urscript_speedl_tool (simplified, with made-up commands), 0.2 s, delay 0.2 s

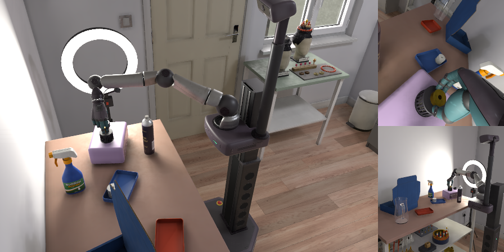R -408 943 1246, 0 100 0, 25 0 -97, 32, tips 13 22 124, 24 70 126, 6 69 125, -10 43 56, -22 42 51. Base. Camera 2120, 1 59 81, 100 -2 0

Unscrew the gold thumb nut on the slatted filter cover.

speedl(in_tool([0.000, -0.003, -0.001, 0.01, 0.01, 1.17]), a=5)
rq_move(121)
set_thumb([0.001, -0.008, 0.000])
set_index([0.000, 0.014, -0.002])
set_middle([0.000, 0.020, -0.002])
set_ring([0.000, -0.005, 0.017])
set_little([-0.003, -0.001, 0.011])
set_base([0.000, 0.000, 0.00])
